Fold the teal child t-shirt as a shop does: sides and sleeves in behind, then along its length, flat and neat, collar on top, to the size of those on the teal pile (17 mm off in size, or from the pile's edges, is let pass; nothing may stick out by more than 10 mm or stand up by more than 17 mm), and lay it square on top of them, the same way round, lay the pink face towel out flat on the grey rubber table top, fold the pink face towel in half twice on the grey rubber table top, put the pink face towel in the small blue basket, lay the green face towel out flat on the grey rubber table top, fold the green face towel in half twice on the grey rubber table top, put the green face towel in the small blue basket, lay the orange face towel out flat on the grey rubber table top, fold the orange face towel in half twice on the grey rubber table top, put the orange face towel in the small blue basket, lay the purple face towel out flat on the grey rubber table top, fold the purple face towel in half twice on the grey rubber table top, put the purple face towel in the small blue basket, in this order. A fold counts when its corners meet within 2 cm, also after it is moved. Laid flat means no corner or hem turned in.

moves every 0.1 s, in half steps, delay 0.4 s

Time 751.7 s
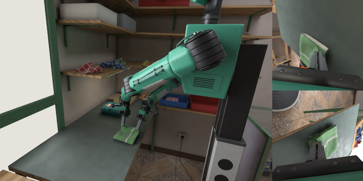C517 R514640482466573441479433429003e597569575 L487638490497573432521567571003e504552447

R509486528506500498500 L507486515528500491500
R508476519513500497504 L506474511528500491505
R505466509519500495500 L502466503528500491500e450478445
R502462503521500494503 L499464493528498491507
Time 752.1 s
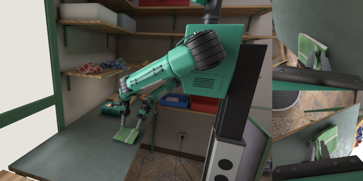C517 R514640484466574442479433429017e598568576 L488637491498579439523560577017e498551442

R500462497522500493500 L490462475527498492500
R499466493522500493500 L486462455524498494504
R498476491521500494500 L480468442519496495500
R497484490521500494504e460504488 L477476432516490495503
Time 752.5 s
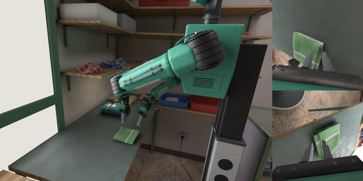C517 R516635489468579448477440423025e599565579 L489633494503590457526541587026e488548431

R496490488518500494500 L473480420514486495500
R495492486516500495500 L467482406510482497500
R495496486515500496500 L465486400509480498500e482482382
R493496488515500496504 L468486401509482498505
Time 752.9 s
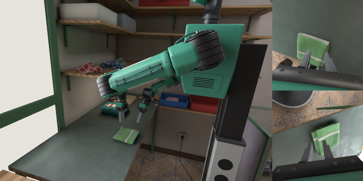C517 R516629488471587460475453416028e594566577 L486626487507596472527525593037e477544411

R493498488514500495500 L472486412509482498500
R495498491514500495500 L475486428509480498500
R497496492510500497500 L482486448510476500500
R497496492507500499500 L491486462512474503500
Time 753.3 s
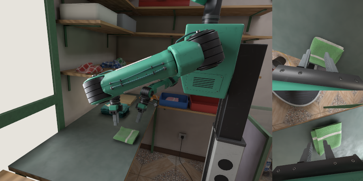C517 R514627486475593473473467410032e586568574 L478621466513598485514514598040e472541386

R498498494506500498500 L495486471511472504500
R499498496506500498500 L496484472511472504500
R499498496504500499500 L498484474511472504500
R498498494504500499500 L500484477511472504500
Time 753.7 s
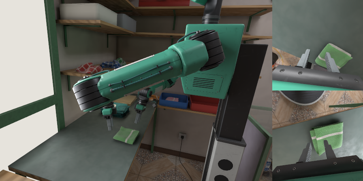C517 R513626484478596482472476407036e579570569 L473618450515599494499506600045e473539365

R499498496504500499500 L501486479511472504500
R499498496504500499500 L501486482511472504500
L503490488507484502500
hold
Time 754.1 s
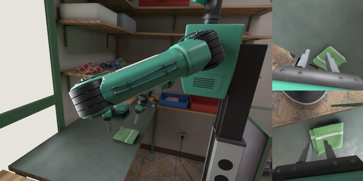C517 R512626483479597486472481406036e576570567 L472615444512599506477497597045e476537352

hold
L502498503500500500500
R501498502
hold
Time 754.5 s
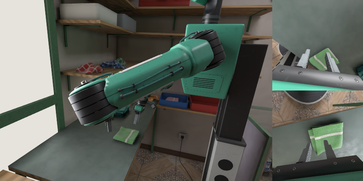C517 R511626482480597489472483406036e574571566 L472613440507599515460489591045e480537343

hold
R502498503 L502500503
R502498503
L503498500
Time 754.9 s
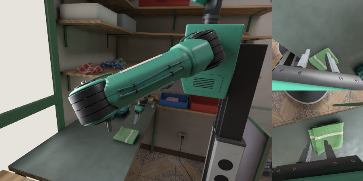C517 R511626482480597489472483406036e574571566 L472613441507599515460489591045e480537343

hold
hold
R500498497503500500503 L502494493505488504500
R500498497504500499500 L503488485511474504500
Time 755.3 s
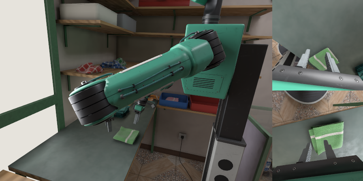C517 R511626482480597489472483406036e574571566 L472613441507599515460489591045e480537343

R499498496506500498500 L505488481512470506500
R499498496506500498500 L505490484511472504500e519496465
R500498497504500499500 L503492485511472504500e518494468
R499498498504500499500 L503494485514472505500e521496466
R499500498504500499500 L505496486515474503500
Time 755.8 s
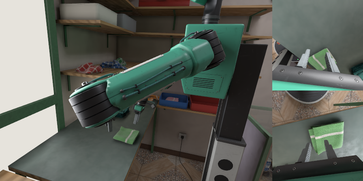C517 R511626482480598491472485405039e573571565 L472612439504598519452485586045e482537339

R500500497504500499500 L505496486520478502500
R499498496 L505494486522478503500
R499498496502500499500 L506496488524478502500
R500498497503500498500 L506496488524480502500
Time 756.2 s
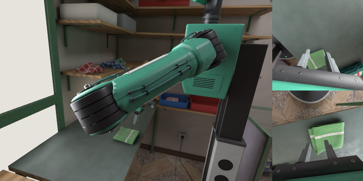C517 R510626481481598494472489405039e571571563 L472610436495596528436475572045e487536331

R499498498 L506496488522480503500
R498498497503500500500 L506494488522480503500
R500498497503500500500 L506494488524480502500
R500498497503500500500 L506496488524478502500
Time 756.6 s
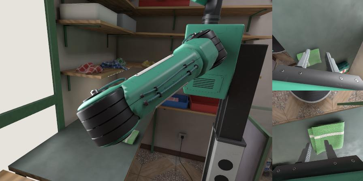C517 R510626480482598497471492405039e569572562 L473610433488590542425464555045e494536322

R500500497503500500503 L506496488524478502500
R500500497503500500500 L507494489522480503500
R499498498503500498500 L507494489522480503500
L507494489524478502500
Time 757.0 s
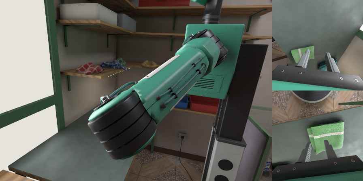C517 R509626480483599499471494404039e567572560 L474609430479581555418455536045e502535313

R500498497503500500500 L507494489524478502500
R502500496503500500500 L510494490522480503500
R500498497503500500500 L510494490522480503500
R500498500503500500500 L508494491524478502500
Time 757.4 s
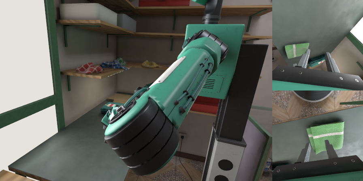C517 R509626479484599501471496404042e566572559 L474608427468570564415449514045e510537308

R500498500502500499500 L508494491521480501500
R500500500502500499500 L507496492517484502500
L506498495512488503500
hold
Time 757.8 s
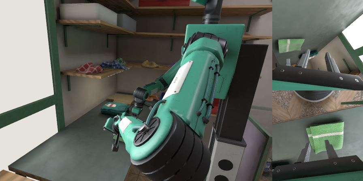C517 R508626478484599503471498404042e564573557 L476607425457558569415448491045e522542303

L503498500
L501498502500498500500
hold
R503498500
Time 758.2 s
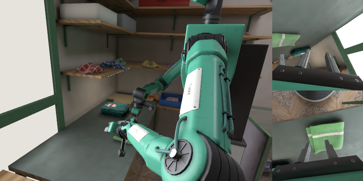C517 R508626478485599504472500404042e563573556 L476607423449549571417449475045e534549302

hold
hold
R508518497502500499495e499502496
R511540491e503508490
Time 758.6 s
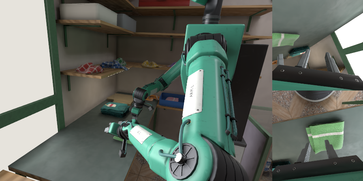C517 R508626478485599504471500404042e563573556 L477607423447547570418449472045e535550302

R513552490500500500493
R513556490500500500493
R509548493
R508536497
R503522500
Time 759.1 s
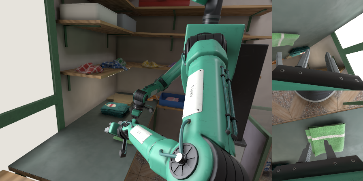C517 R509630477485599505471501404037e563573555 L477607423447547570418449472045e536550302

R501510502
hold
R503500500
hold
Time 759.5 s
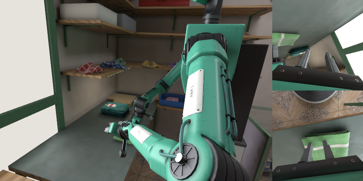C517 R510641475485599505471501404030e566577552 L477607423447547570418450472045e536550302

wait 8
R501500502
hold
R503500500
hold
hold
R504500505
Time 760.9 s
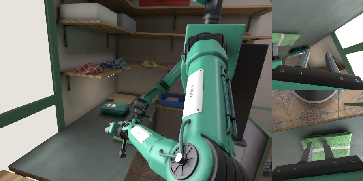C517 R510643475485599505471501404030e566577552 L477607423447547570418449472045e536550302

R503500508
R503500508
R503500510
R503500510
R505500509
hold
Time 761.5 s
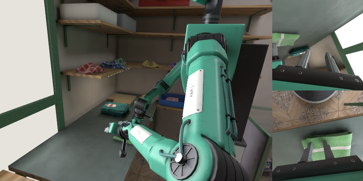C517 R511643476485599505471501404030e567577552 L477607423447547570418450472045e536550302

hold
hold
hold
R501488502
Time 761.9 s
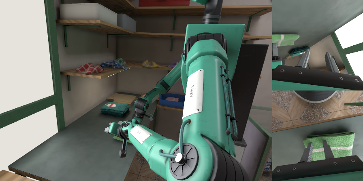C517 R511643477485599505471501404031e568577554 L477607423447547570418449472045e536550302

R500474500500500500509
R489462489506500495500
R475456474513500487506
R460464458516500482500
R449478448518502481500e413490411
R446492443519502482500e415486401
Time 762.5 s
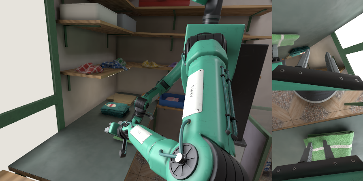C517 R511640477485599505471501404039e567577554 L477607423447547570418449472045e535550302

R447502445518502484503
R460506455513502487500 L504496502
R474508470508502491500
R489506486505500496500
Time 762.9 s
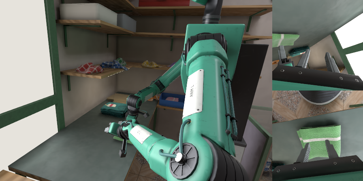C517 R502634469497599517472515405045e552575540 L477607423447547570418450472045e536550302

hold
hold
hold
R502508503
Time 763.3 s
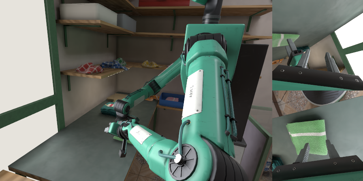C517 R493635459508596527473529408048e541573522 L477607423447547570418450472045e535550302

R501520504
R502530506500502500500
R505536506
R505532506
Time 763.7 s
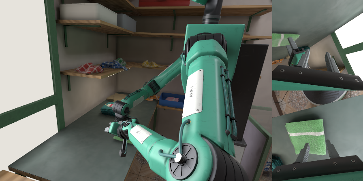C517 R492635459508596528473529408048e540573520 L477607423447547570418449472045e535550302

R504520505
R501508502
hold
hold
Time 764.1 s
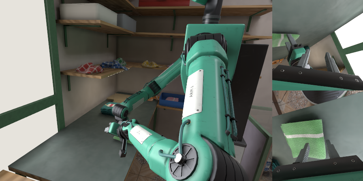C517 R492641459508596528473529408048e542574520 L477607423447547570418450472045e535550302

hold
R502500503
R502502503
R502504503
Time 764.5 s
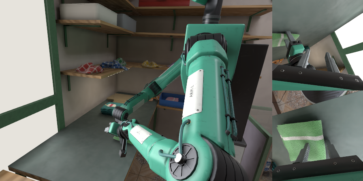C517 R492645460508596528473529408048e542575519 L477607423447547570418449472045e535550302

R502504503
R502506503
hold
R502504503
hold
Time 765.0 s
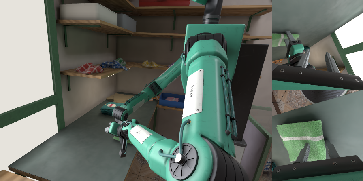C517 R493645460508596528473529408048e542575519 L477607423447547570418449472045e535550302

hold
R504504505503500500494
R505504506506500498500
R505502509510500497493
R506502511512500496500
R506502511515500496493
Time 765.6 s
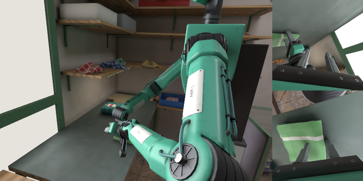C517 R493645460508596527473529408048e542575519 L477607423447547570418449472045e535550302

R505502514516500495500
R506500511515500496494
R506500511
R505498509502500499493
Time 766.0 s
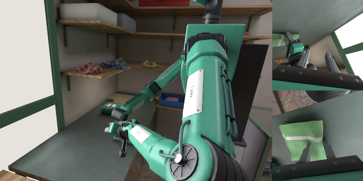C517 R493645461510593534473536410029e541575517 L477607423447547570418450472045e535550302

R506498511
R505498509500500500493
R503498508
R503500508503500500494
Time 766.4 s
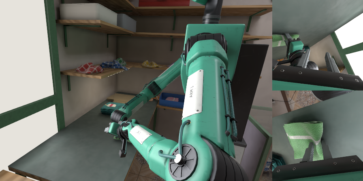C517 R493645463512590542474543414019e540574514 L477607423447547570418450472045e535550302

hold
R504504505500500500500
hold
R504504505500502500495
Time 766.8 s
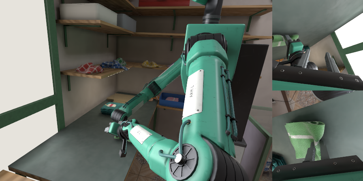C517 R494645464512590541474543413014e540574515 L477607423447547570418449472045e535550302

R504502505500502500504
R504502505500500500500
hold
hold
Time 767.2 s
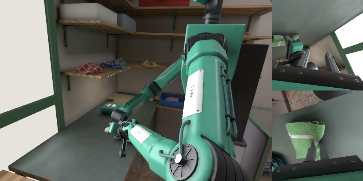C517 R494644464512590542475544414012e540574515 L477607423447547570418449472045e535550302

hold
R502492506
R505478509
R506462511500498500504
R505450514500496500500
R505442516500490500500e485476532
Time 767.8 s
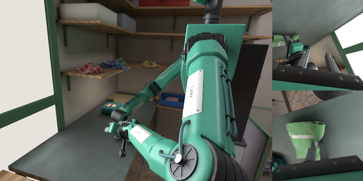C517 R494644464512590542474544414012e540574515 L477607423447547570418449472045e535550302

R506438521500484500500e469456545
R507434525500480500500e461438554
R506436531502476499500e461430554
R505442529502476499500e463430547
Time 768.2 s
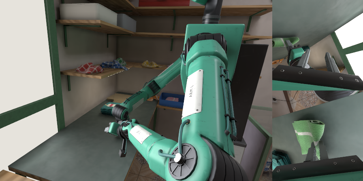C517 R494637466512590542476544413011e540573520 L477607423447547570418450472045e535550302

R505450526500476500500e468434540
R504458522500474500500e473436534
R504464518502472499500e474434525
R502470516502472499500e476438521
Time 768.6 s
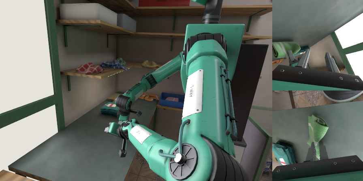C517 R495623472505590544489544411011e533561531 L477607423447547570418449472045e535550302

R502472516502472499504e483450521
R502474516503474500500
R501474514501474502500
R501478514500472500500
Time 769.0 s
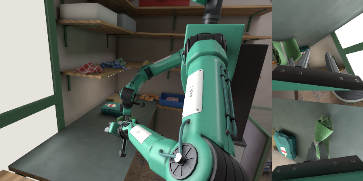C517 R496615476497590544504544410011e527547539 L477607423447547570418449472045e535550302

R501478514502472499500
R501480512503472500500
R501484512503474500500
R500484513504474502500
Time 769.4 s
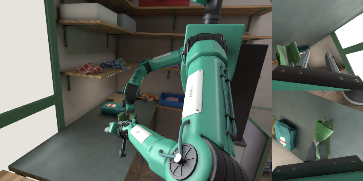C517 R496609480487589544525546415010e525538544 L477607423447547570418450472045e535550302

R500484513504472505500
R497484512504472505500e499468516
R497484512505474504500
R494486512506474505500
